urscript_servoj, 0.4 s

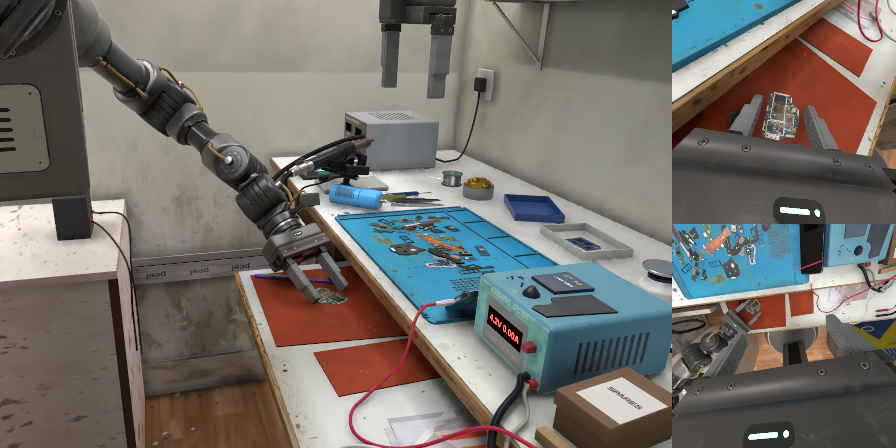R joints 138 -4 -137 91 -37 46 -172, 530 -45 1070, 0 0 -100, 0 -100 0, 110. L joints 47 44 -89 102 -12 -8 -128, 481 105 712, 33 -75 -58, -92 -40 0, 58. Torso joints 689. Camera 136 -715 1147, 38 86 -33, 92 -39 3
servoj([2.4029, -0.0736, -2.3954, 1.5968, -0.6500, 0.8089, -3.0102]) # right
rq_move(0) # right
servoj([0.8134, 0.7743, -1.5586, 1.7746, -0.2140, -0.1310, -2.2391]) # left
rq_move(120) # left
set_torso([0.689])

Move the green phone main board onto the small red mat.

servoj([2.4025, -0.0746, -2.3964, 1.5936, -0.6501, 0.8114, -3.0117]) # right
servoj([0.8127, 0.7734, -1.5612, 1.7731, -0.2172, -0.1363, -2.2411]) # left
rq_move(143) # left
